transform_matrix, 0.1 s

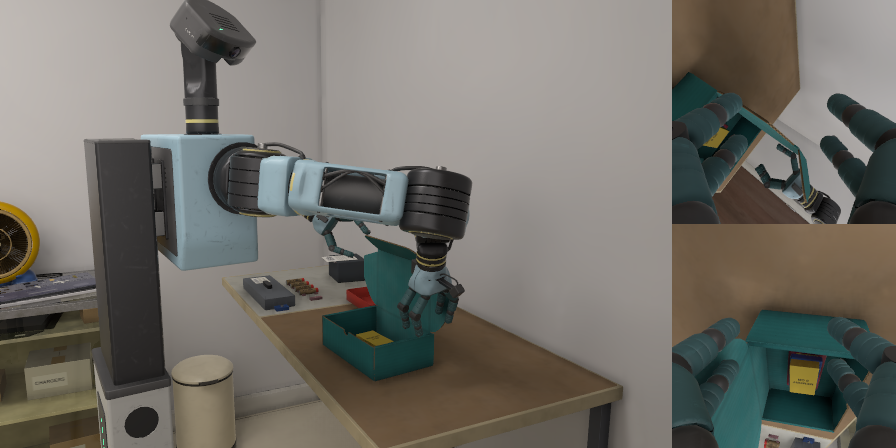R 470 -164 137, 15 22 -96, -99 -2 -16, 63, tips 19 -39 131, 19 39 131, -19 44 131, -19 -45 131. L 524 218 232, 55 -65 -53, 57 -18 80, 61, tips 19 39 131, 19 -38 131, -19 -38 131, -19 38 131. Base. Camera -246 -1048 541, 48 86 -17, 87 -49 -1
right matrix: 0.059 -0.986 0.153 0.470 -0.975 -0.025 0.220 -0.164 -0.213 -0.162 -0.963 0.137; gripper: 0.063; thumb: 0.019 -0.039 0.131; index: 0.019 0.039 0.131; middle: -0.019 0.044 0.131; ring: -0.019 -0.045 0.131
left matrix: 0.618 0.566 0.546 0.524 0.740 -0.182 -0.648 0.218 -0.267 0.804 -0.531 0.232; gripper: 0.061; thumb: 0.019 0.039 0.131; index: 0.019 -0.038 0.131; middle: -0.019 -0.038 0.131; ring: -0.019 0.038 0.131
base: 0.000 0.000 0.000

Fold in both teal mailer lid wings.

right matrix: 0.139 -0.906 0.400 0.514 -0.983 -0.078 0.165 -0.202 -0.118 -0.416 -0.902 0.181; thumb: 0.019 -0.040 0.131; index: 0.019 0.040 0.131; middle: -0.019 0.040 0.131; ring: -0.019 -0.040 0.131
left matrix: 0.338 0.758 0.558 0.569 0.925 -0.157 -0.346 0.238 -0.174 0.633 -0.754 0.218; gripper: 0.063; thumb: 0.019 0.040 0.131; index: 0.019 -0.040 0.131; middle: -0.019 -0.040 0.131; ring: -0.019 0.040 0.131
